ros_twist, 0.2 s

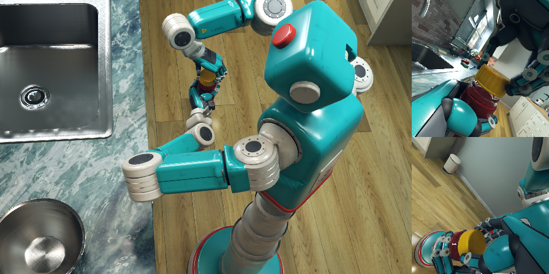R 294 3 194, 0 1 -100, -74 -67 0, 33, tips 11 7 82, 16 49 83, 4 52 83, -8 47 80, -18 46 72. L 298 -13 148, 9 -100 -1, -100 -9 -2, 24, tips 8 -11 81, 15 -45 82, 2 -44 82, -8 -47 80, -18 -52 71. Camera -129 552 1046, 31 -42 -85, -71 -70 9

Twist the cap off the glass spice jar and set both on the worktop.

right_twist: {linear: {x: -0.002, y: -0.002, z: 0.000}, angular: {x: -0.03, y: -0.01, z: 2.02}}
right_gripper: {position: 0.018}
right_thumb: {thumb_x: 0.000, thumb_y: 0.000, thumb_z: 0.000}
right_index: {index_x: 0.000, index_y: 0.000, index_z: 0.000}
right_middle: {middle_x: 0.000, middle_y: 0.000, middle_z: 0.000}
right_ring: {ring_x: 0.000, ring_y: 0.000, ring_z: 0.000}
right_little: {little_x: 0.000, little_y: 0.000, little_z: 0.000}
left_twist: {linear: {x: 0.000, y: -0.002, z: -0.001}, angular: {x: 0.00, y: 0.00, z: 0.00}}
left_gripper: {position: 0.010}
left_thumb: {thumb_x: 0.000, thumb_y: 0.000, thumb_z: 0.000}
left_index: {index_x: 0.000, index_y: 0.000, index_z: 0.000}
left_middle: {middle_x: 0.000, middle_y: 0.000, middle_z: 0.000}
left_ring: {ring_x: 0.000, ring_y: 0.000, ring_z: 0.000}
left_little: {little_x: 0.000, little_y: 0.000, little_z: 0.000}
